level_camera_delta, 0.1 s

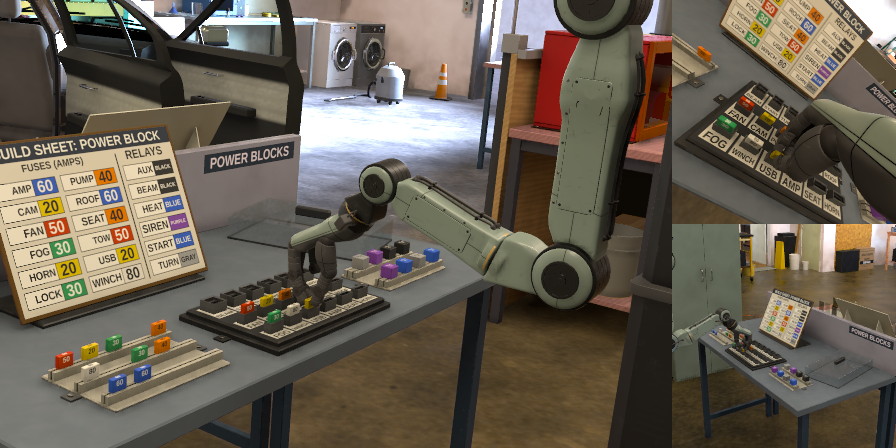R -2 561 1620, 0 100 0, -80 0 60, 3, tips 19 44 148, 29 66 150, 8 66 150, -14 51 67. Base. Camera 613, 2 25 97, 100 -8 0

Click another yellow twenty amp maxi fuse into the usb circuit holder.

R500500499500500500501t500499500i500501500m501501500r500500500 B500500500
